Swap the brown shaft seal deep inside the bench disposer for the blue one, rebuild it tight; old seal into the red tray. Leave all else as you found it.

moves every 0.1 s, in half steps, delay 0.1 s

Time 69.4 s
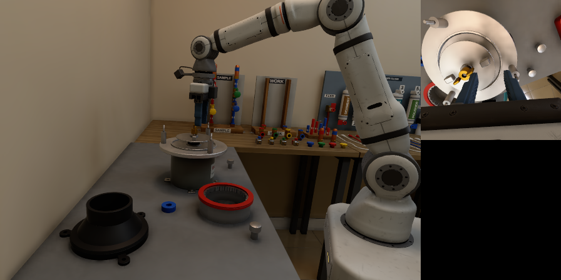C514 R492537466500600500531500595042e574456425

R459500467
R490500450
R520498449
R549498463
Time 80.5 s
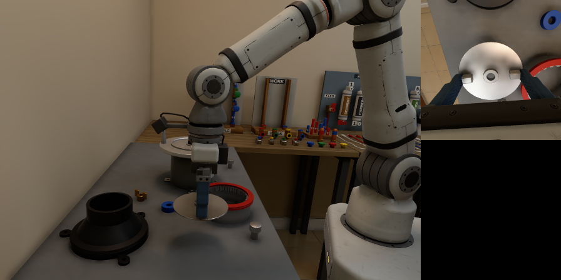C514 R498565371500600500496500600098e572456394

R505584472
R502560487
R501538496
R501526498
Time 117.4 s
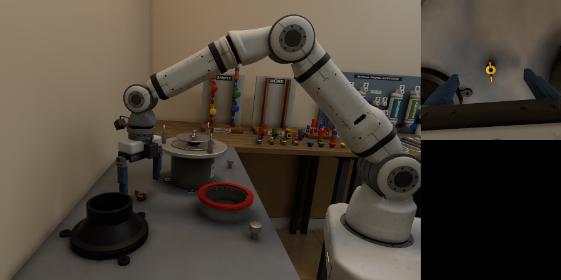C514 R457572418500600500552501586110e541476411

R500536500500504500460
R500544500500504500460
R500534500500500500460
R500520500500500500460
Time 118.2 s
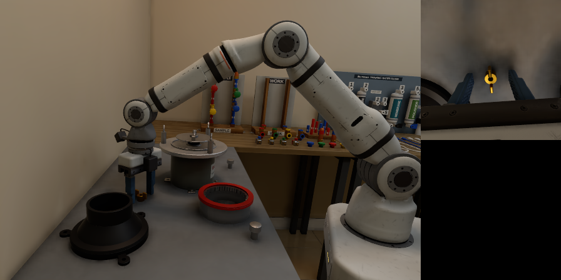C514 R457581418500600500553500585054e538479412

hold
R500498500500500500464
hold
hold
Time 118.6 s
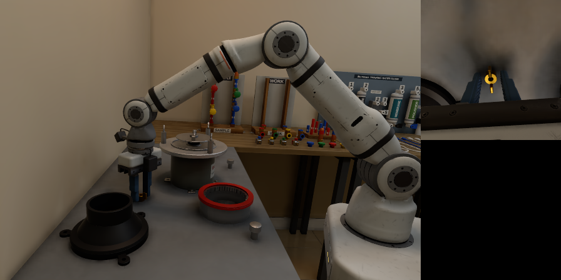C514 R457581418500600500553500585027e538479412

hold
R500496500
R500480500
R502458501
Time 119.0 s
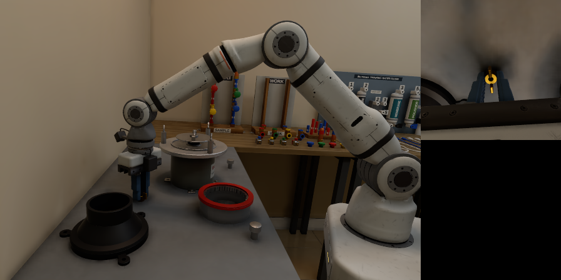C514 R457581418500600500553500585018e538479412

R507428505500504500500
R510406510500508500500
R520388523500514500500
R532382539500518500500
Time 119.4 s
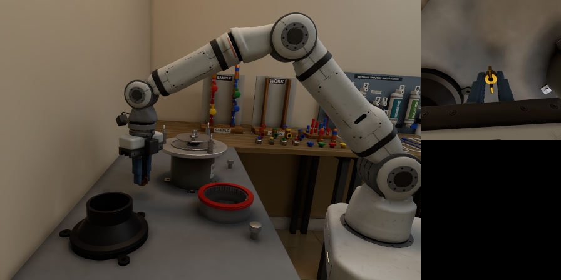C514 R458564420500600500557501582018e546471412

R548390554501518498500
R561404566501518498500
R571422580500518500500
R578438587500518500500
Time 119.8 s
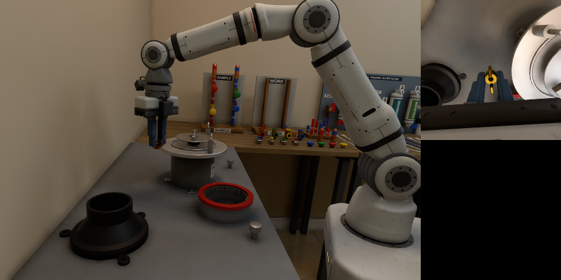C514 R467544430500600500566500575018e556464415

R581460591501518498500
R578480587501514498500
R562496569501508498500
R542504545501504498500
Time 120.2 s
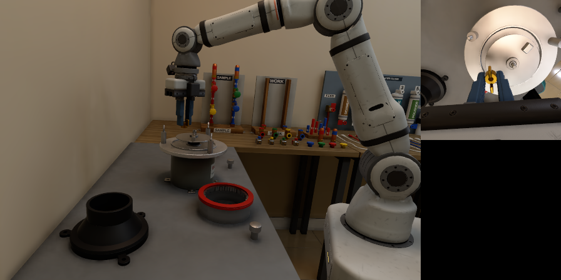C514 R486534451500600500576501566018e572456421

R519506522
hold
R500502500500500500500
hold
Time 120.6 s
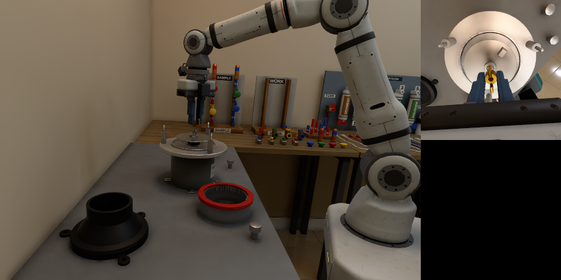C514 R489535455500600500576500565018e573456421

hold
R500504500
R500508500
R500512500
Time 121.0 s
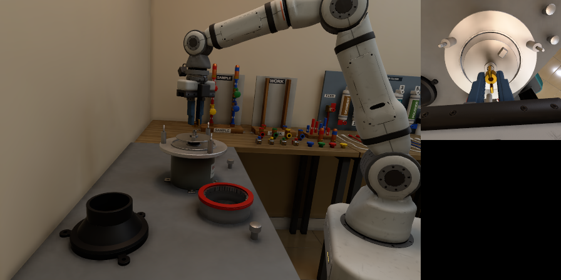C514 R489535455500600500576500565018e573456421

R500514500
R500516500
R500516500
R500514500
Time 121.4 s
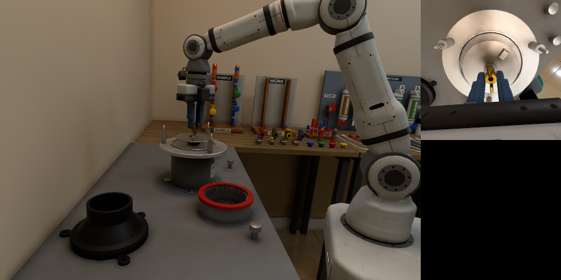C514 R489539455500600500576500565018e572456422

R500510500500508500500
R500506500500546500500
R500506500500588500500
R500506500500608500500
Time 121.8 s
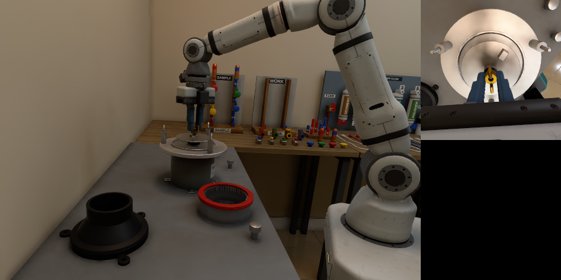C514 R489540455500600500584500554018e572456422

R500506500500612500500
R500506500500614500500
R500506500500606500500
R500506500500568500500
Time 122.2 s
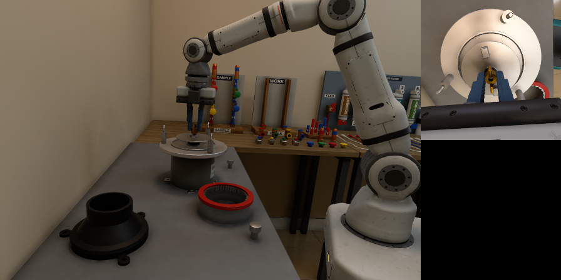C514 R489540455500600500594500467018e572456422

R500506500500526500500
R500506500500506500500
hold
R500506500500500500524
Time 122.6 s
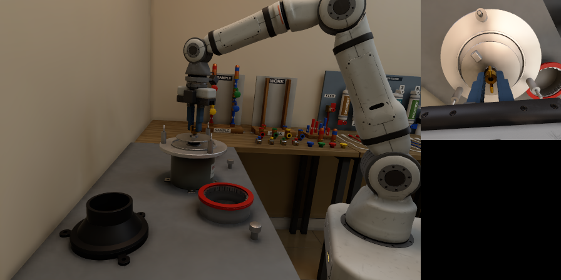C514 R489540455500600500586500449018e572456422

hold
hold
R499502502
R505494503
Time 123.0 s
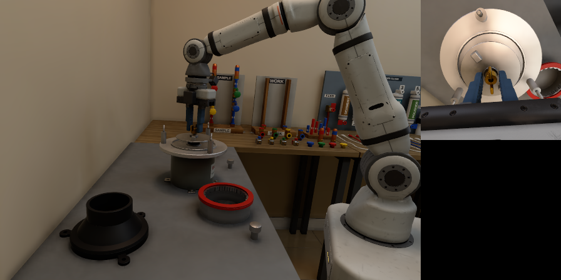C514 R489541455500600500586500449031e572456422

R528484516500490500500
R551476525500480500500
R558480508500476500500
R547492481500476500500
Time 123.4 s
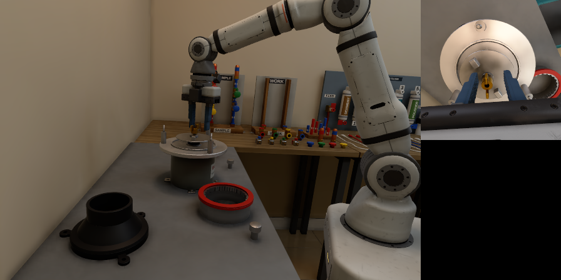C514 R495538458500600500589500455042e576455422

R523498455500474500500
R499498444500474500500
R472500452500476500500
R454500471500476500500
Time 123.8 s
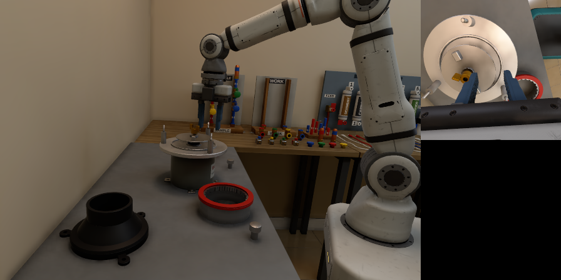C514 R500537451499600500596501473042e583452417

R452502511498474499500
R460502541500474500500
R483502564500476500500
R507500568500476500500
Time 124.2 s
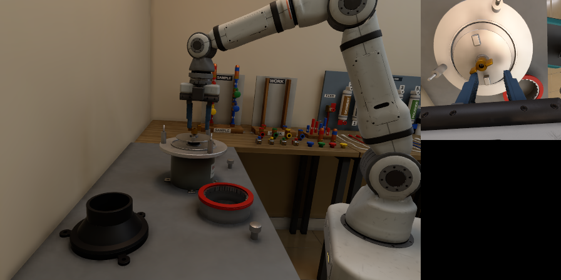C514 R491537451500600500600500491042e575455420

R532500553500476500500
R548500525502476501500
R549498488502476501500
R539498461500476500500
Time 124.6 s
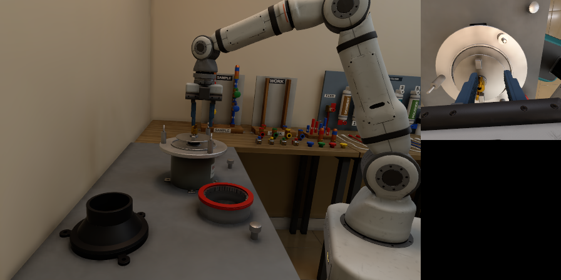C514 R498538462499600500599501511043e579453421

R513500446500474500500
R486500447500474500500
R463500470499474497500
R447502500498476499500
